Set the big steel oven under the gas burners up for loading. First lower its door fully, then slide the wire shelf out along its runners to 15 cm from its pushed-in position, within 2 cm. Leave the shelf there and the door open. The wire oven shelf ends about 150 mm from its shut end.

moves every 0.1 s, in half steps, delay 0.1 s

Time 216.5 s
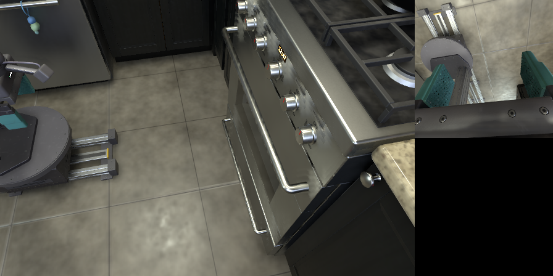C554 R393621361500600500519500402094e374572377

hold
B505500500
B518500500
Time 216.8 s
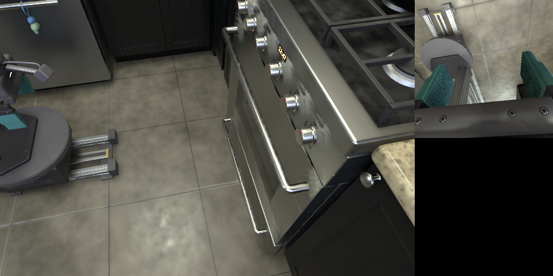C554 R393620361500600500519500402094e374572377

B534500500
B546500500
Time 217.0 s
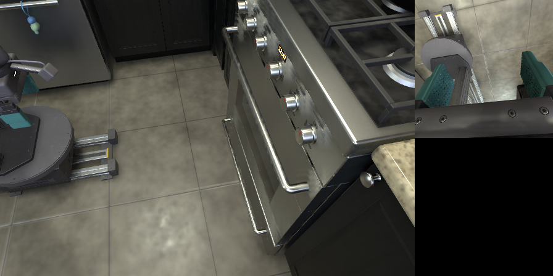C554 R400620362500600500519500402094e380572378

B552500500
B549500500
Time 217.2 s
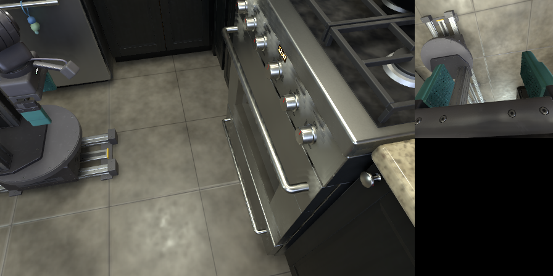C554 R411621364500600500519500402094e391572380

B540500500
B525500500
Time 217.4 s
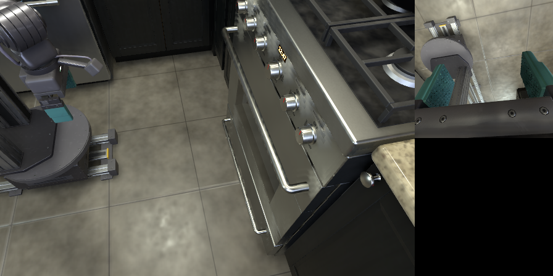C554 R422621367500600500519500402094e401572382

B510500500
hold
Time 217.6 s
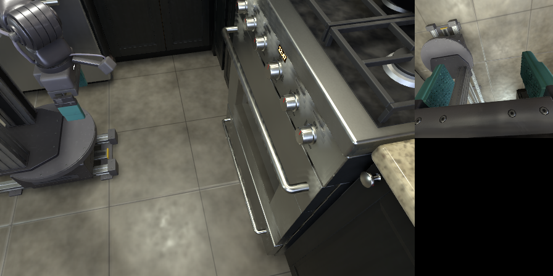C554 R424621367500600500519500402094e404572383

hold
hold
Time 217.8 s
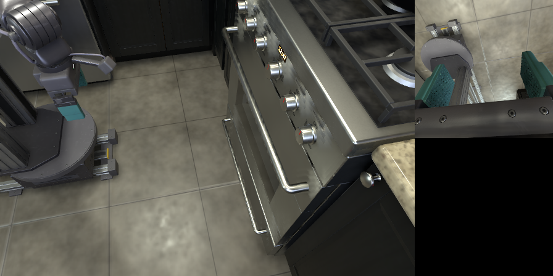C554 R423621367500600500519500402094e403572382

hold
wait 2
R500506500e500506500
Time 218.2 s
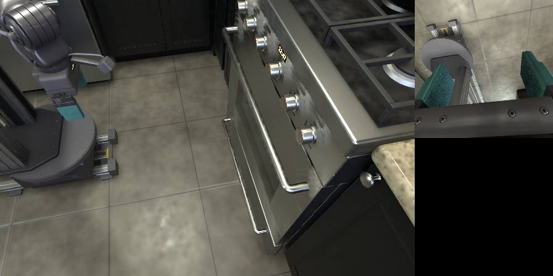C554 R423621367500600500519500402094e403572382

R500516500e500516500
R500528500e500528500
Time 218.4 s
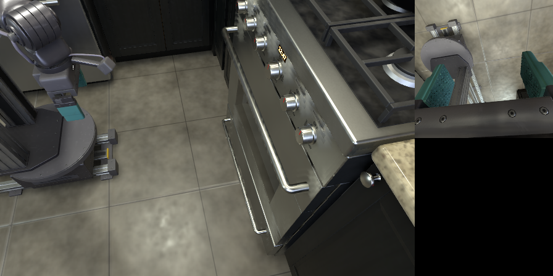C554 R423623367500600500519500402094e403573382

R500536500e500536500
R500546500e500542500
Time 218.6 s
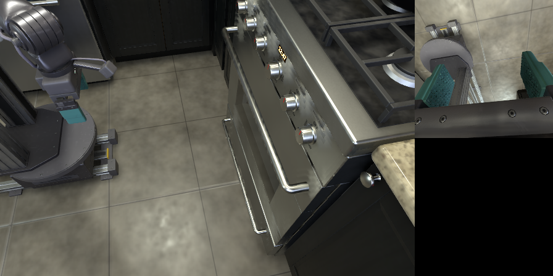C554 R423625367500600500519500402094e403577382

R500554500e500546500
R500564500e500550500
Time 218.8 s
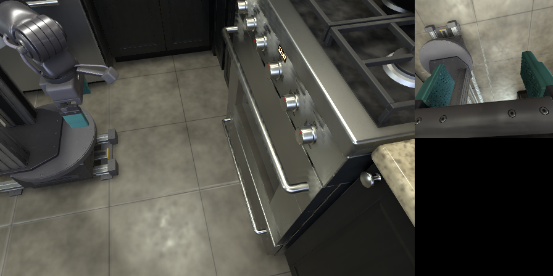C554 R423631367500600500519500402094e403581382

R500562500e500548500
R500560500e500548500
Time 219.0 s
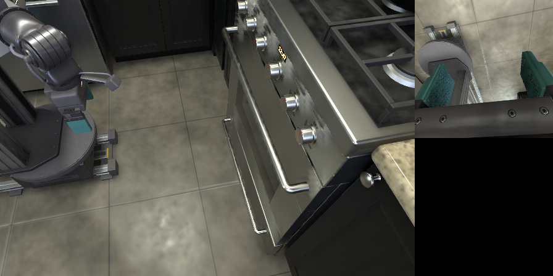C554 R423635367500600500519500402094e403586382

R500562500e500548500
R500560500e500548500
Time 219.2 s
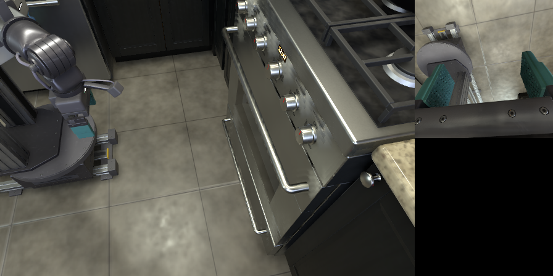C554 R423641367500600500519500402094e403591382

R500560500e500548500
R500560500e500548500
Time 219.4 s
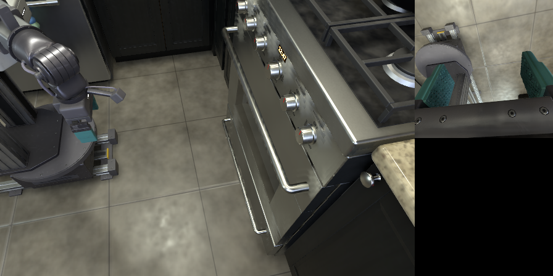C554 R423646367500600500519500402094e403596382

R500560500e500548500
R500562500e500548500
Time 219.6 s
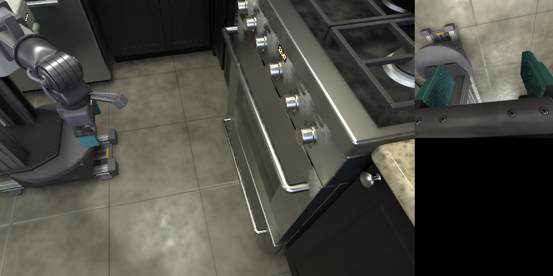C554 R423650367500600500519500402094e403601382

R500562500e500548500
R500562500e500548500
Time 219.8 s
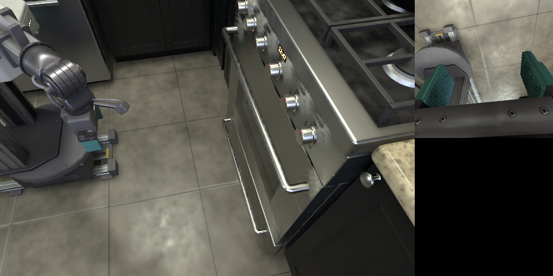C554 R423655367500600500519500402094e403606382

R500560500e500548500
R500562500e500548500
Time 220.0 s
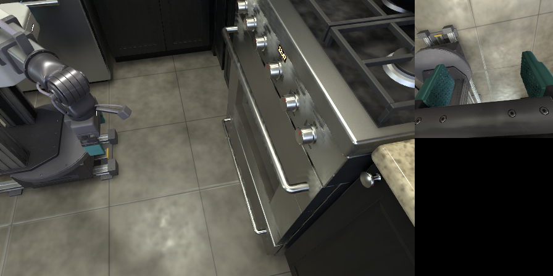C554 R423661367500600500519500402094e403611382

R500562500e500548500
R500562500e500548500
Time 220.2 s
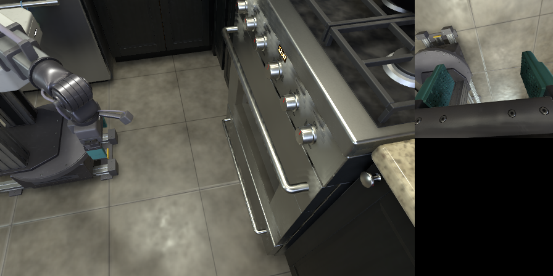C554 R423665367500600500519500402094e403616382

R500562500e500548500
R500562500e500548500
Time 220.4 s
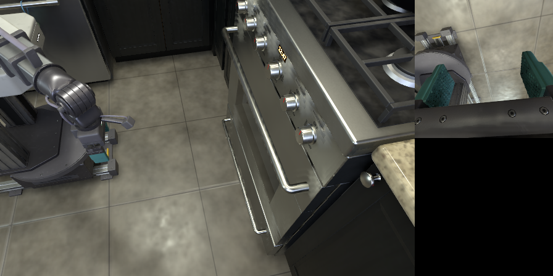C554 R423671367500600500519500402094e403621382

R500560500e500548500
R500556500e500548500
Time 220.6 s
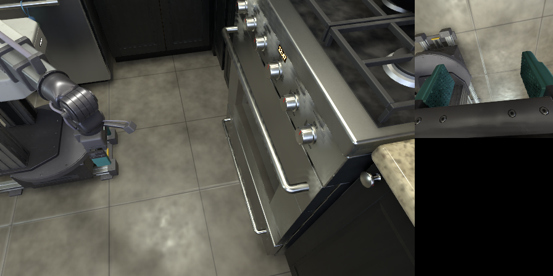C554 R423676367500600500519500402094e403626382

R500548500e500548500
R500538500e500538500
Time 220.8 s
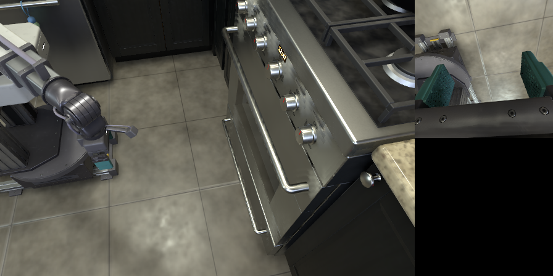C554 R423680367500600500519500402094e403631382

R500522500e500522500
R500508500
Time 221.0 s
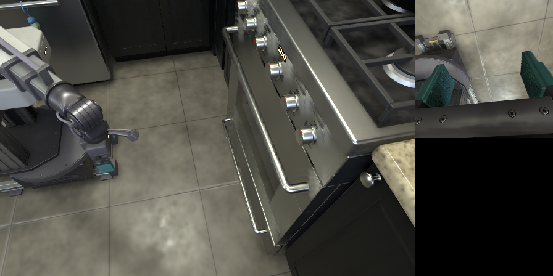C554 R423683367500600500519500402094e403634382

hold
hold
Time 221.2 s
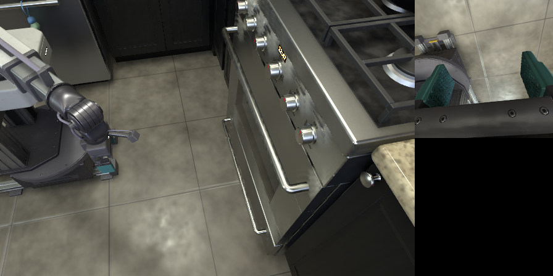C554 R423683367500600500519500402094e403634382

R515500511506506498500
R533500522512514492500
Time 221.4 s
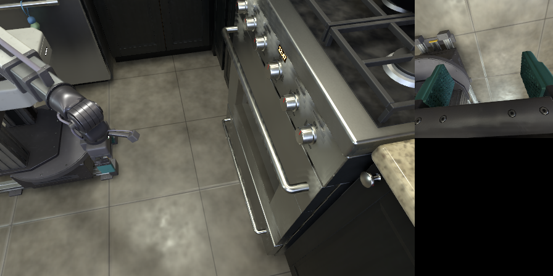C554 R423683367501600501518501402094e404634383

R552498532516524488500
R561496536519528486500
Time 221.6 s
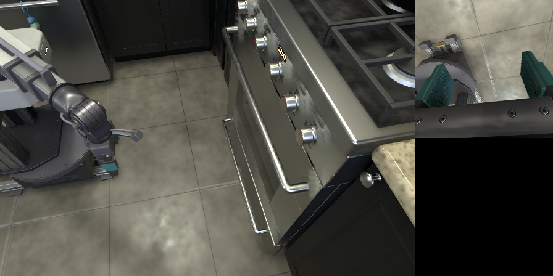C554 R430683371506600508508507401094e406634383

R570494540522530486500
R571492538524530484500
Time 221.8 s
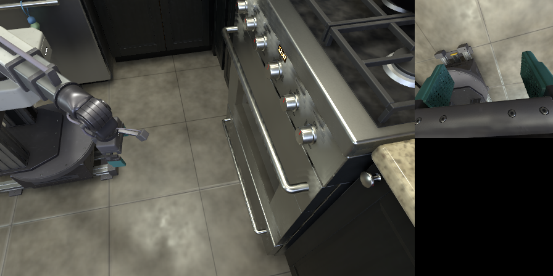C554 R437682375512598514498514401094e410634383

R574490536524530484500
R576486535524530484500
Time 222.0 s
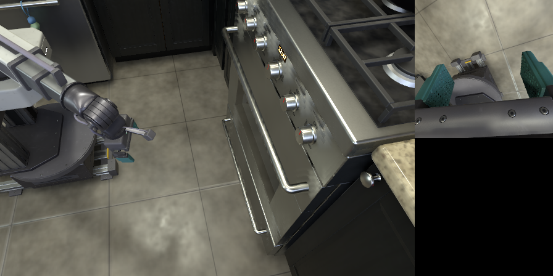C554 R442681378517597519491520402094e414634383

R576486532524530484500
R576484529522530483500
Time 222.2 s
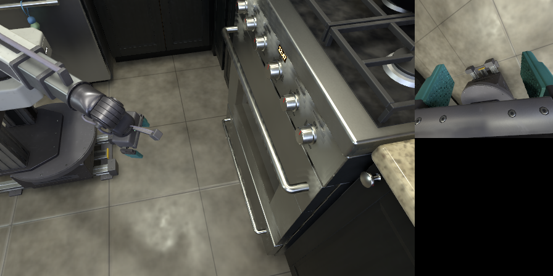C554 R452680382526593525480531407094e417634383

R579482526522530483500
R576478523522530483500
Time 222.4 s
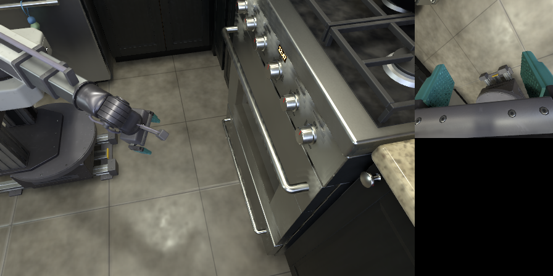C554 R457678384532591528475537410094e421634384

R578476522524532484500
R577476518524530484500
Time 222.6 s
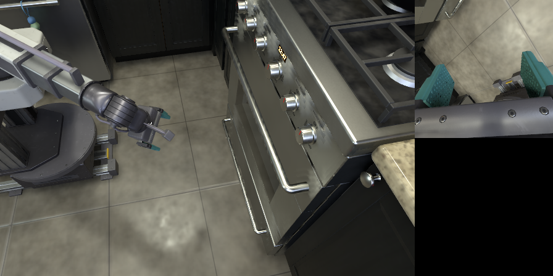C554 R467676387541585532466547419094e425634384

R579476513522530483500
R577474512522530483500
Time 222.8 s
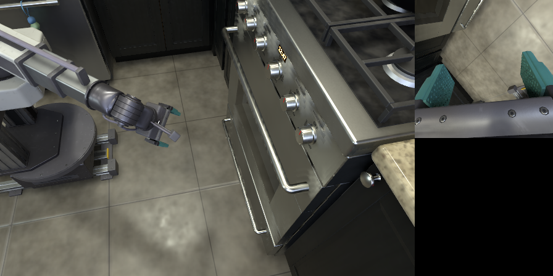C554 R475673388549580534461555426094e429634384

R577472509522532483500
R578472506522530483500
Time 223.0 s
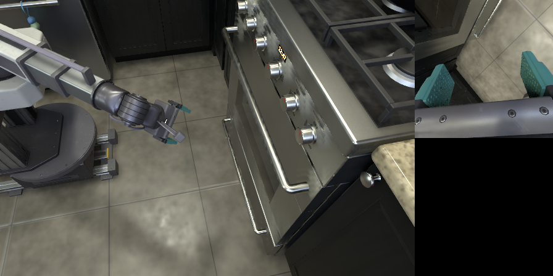C554 R482671389557575534456562435094e432634385

R576470502522530483500
R575470500524532484500
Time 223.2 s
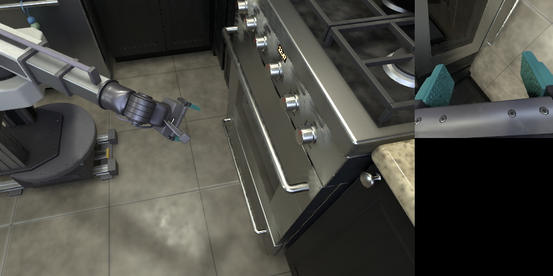C554 R490668389564569534453569445094e436634385

R572470497524532484500
R573468495522530483500
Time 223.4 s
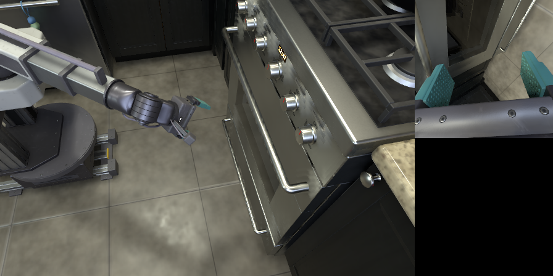C554 R497665389570564532451576456094e440634385

R571468490522530483500
R570468489522532483500
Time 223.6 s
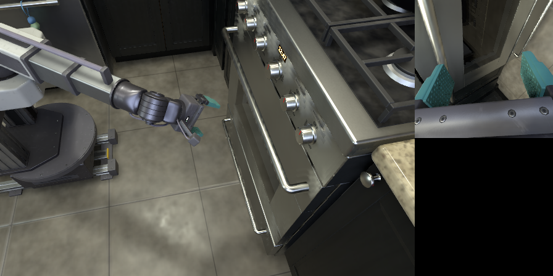C554 R504662388577557529452581467094e444634385

R567468486522532483500
R563468484521530484500
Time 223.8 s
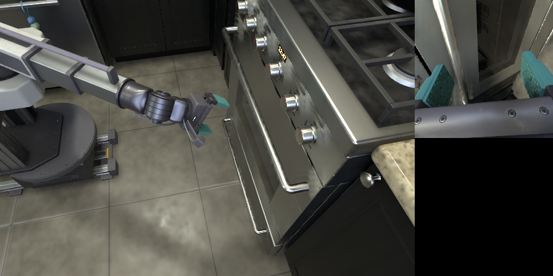C554 R509660387581553525453585476094e447634386

R552474483518526487500
R539480487513520488500
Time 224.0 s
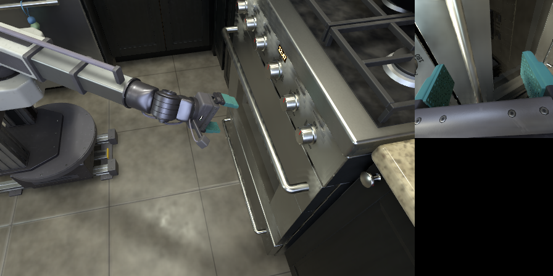C554 R515657386586547521455588486094e451634386

R522488491
R509494498
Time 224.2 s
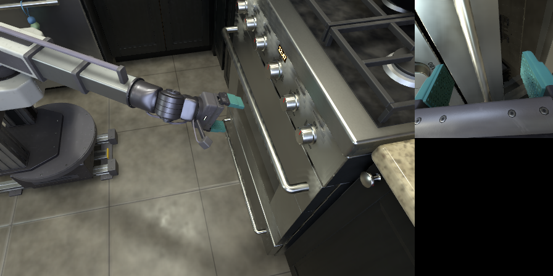C554 R518656385588544518457590491094e452634386

hold
hold
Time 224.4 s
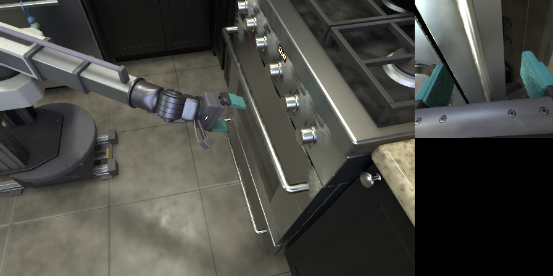C554 R518656385588544518457590491094e452634386

hold
R521510497500502506500
R544524496498502515500
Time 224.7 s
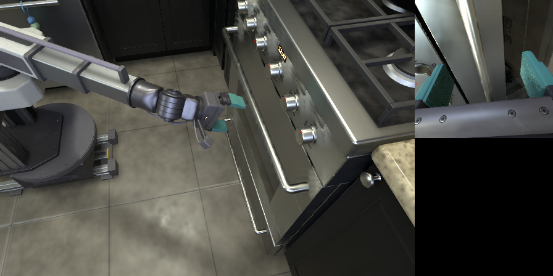C554 R519656385588545518456589491094e454634386

R564536497494500524500
R567542500495500528500
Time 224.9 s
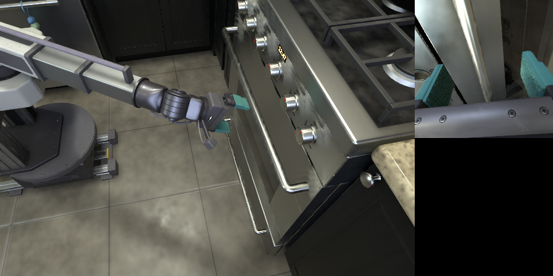C554 R525659384584552517449586490094e461634386

R558542505494500529500
R545538508494500527500
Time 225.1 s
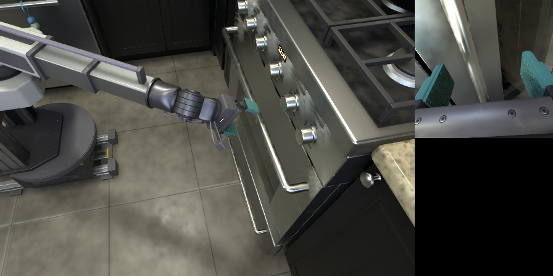C554 R530663384580558516443581489094e470634386

R532532506494500524500
R522526504496500520500
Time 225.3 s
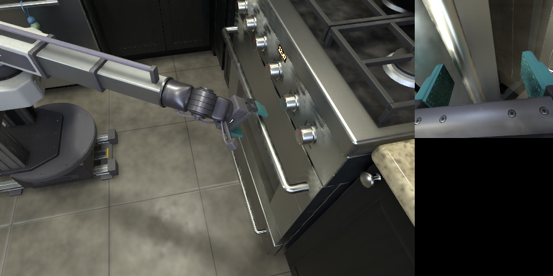C554 R534666385574566515436575487094e476634387

R513522502496500517500
R506516500498500513500
